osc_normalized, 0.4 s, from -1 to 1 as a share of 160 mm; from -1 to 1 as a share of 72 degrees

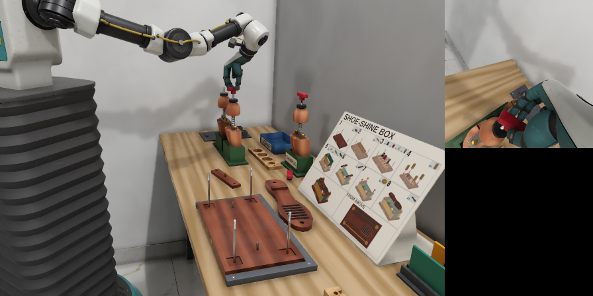R 575 -386 305, 0 0 -100, 29 96 0, 18, tips 14 28 125, 24 61 126, 6 60 126, -10 40 66, -21 39 60. Base. Camera -636 -1089 536, 80 50 -33, 53 -85 -1

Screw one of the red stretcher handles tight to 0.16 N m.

[-0.008, -0.001, -0.002, -0.001, 0.002, -0.322, 0.99, 0.016, 0.118, -0.041, -0.011, -0.054, -0.019, -0.005, -0.047, -0.024, 0.000, 0.002, -0.018, 0.005, 0.000, -0.019, 0.000, 0.000, 0.000]
